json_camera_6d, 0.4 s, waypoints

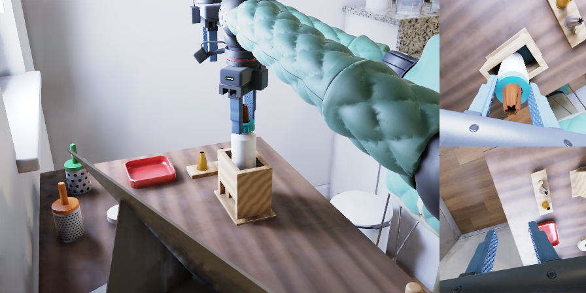R -24 -226 1113, 2 90 43, 26 41 -87, 45. L 47 -47 907, 2 90 43, 50 -38 78, 43. Camera 538, -2 -90 -43
{"right": {"position": [-0.024, -0.226, 1.113], "rotation": [0.965, -0.130, 0.229, 0.263, 0.411, -0.873], "gripper": 0.045}, "left": {"position": [0.047, -0.047, 0.907], "rotation": [-0.869, -0.198, 0.454, 0.495, -0.378, 0.782], "gripper": 0.043}}

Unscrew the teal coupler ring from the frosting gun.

{"right": {"position": [-0.024, -0.226, 1.113], "rotation": [0.964, -0.131, 0.231, 0.265, 0.410, -0.873], "gripper": 0.045}, "left": {"position": [0.047, -0.048, 0.908], "rotation": [-0.995, 0.060, -0.079, -0.097, -0.420, 0.902], "gripper": 0.034}}
